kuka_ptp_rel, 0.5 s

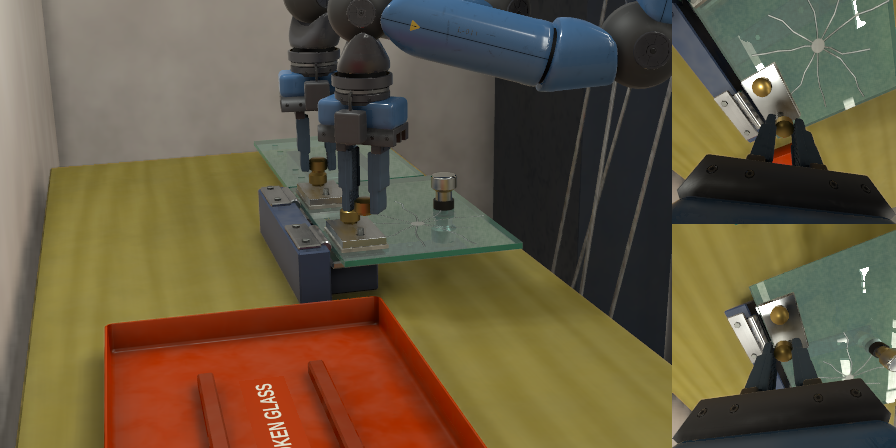R joints -20 9 96 0 -105 -62, 464 -78 118, 0 0 -100, -99 14 0, 25. L joints -14 4 101 0 -105 66, 451 126 115, 0 0 -100, -79 61 0, 25. Torso joints 845. Base. Camera 739 1279 454, -20 -93 -30, -97 22 -3

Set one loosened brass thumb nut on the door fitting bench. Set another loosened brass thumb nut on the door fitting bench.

R: PTP_REL {A1 7.31, A2 4.14, A3 -5.13, A4 -0.12, A5 0.99, A6 11.66}
R: GRIP(12.6)
L: PTP_REL {A1 4.36, A2 -6.22, A3 8.08, A4 -0.24, A5 -1.95, A6 -15.94}
L: GRIP(12.8)
